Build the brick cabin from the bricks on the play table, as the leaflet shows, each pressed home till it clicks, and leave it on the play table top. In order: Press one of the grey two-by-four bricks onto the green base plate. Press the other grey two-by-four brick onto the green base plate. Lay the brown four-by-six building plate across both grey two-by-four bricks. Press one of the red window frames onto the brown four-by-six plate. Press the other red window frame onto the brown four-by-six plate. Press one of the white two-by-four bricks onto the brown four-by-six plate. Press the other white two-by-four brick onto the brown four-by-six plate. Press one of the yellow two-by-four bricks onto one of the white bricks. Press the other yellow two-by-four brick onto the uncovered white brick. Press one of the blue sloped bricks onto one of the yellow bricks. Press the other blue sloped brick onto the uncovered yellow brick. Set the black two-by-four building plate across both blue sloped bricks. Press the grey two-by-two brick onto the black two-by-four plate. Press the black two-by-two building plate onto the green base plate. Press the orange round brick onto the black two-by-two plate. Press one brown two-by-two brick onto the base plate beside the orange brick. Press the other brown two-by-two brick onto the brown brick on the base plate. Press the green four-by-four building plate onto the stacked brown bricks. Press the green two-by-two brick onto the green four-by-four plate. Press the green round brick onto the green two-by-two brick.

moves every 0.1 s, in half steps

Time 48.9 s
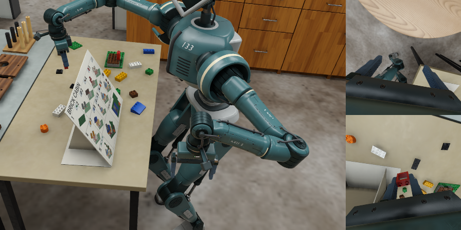C541 R403714577511599504463500593031e447657631 L535716426500600500400500499110e607684429

R512392528500510500500e519460521
R518408541500510500500e523476531
R525444556500510500500e529494543
R530486567502508499500e535508553
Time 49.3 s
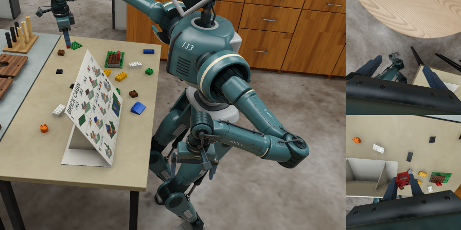C541 R407695586511599503470500595031e453651638 L535716426500600500400500499110e607684429

R536524579501510497500e549520566
R539548587499512498500
R540558593500512500500
R540560593500512500500
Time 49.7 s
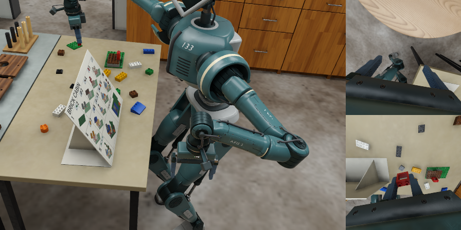C541 R416703605512599502478500598031e465658653 L535717426500600500400500499110e607684429

R542560592500512500500
R541558591500512500500
R542558592502512499500
R542558592502512499500
